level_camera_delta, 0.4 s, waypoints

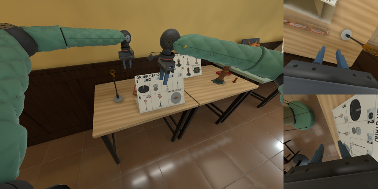R 126 295 481, 0 100 -1, -21 1 98, 46. L -116 324 739, 0 100 -1, -92 0 -38, 36. Camera 616, 0 64 77, 100 0 0

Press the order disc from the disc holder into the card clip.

R501500499 L569551548501439500500
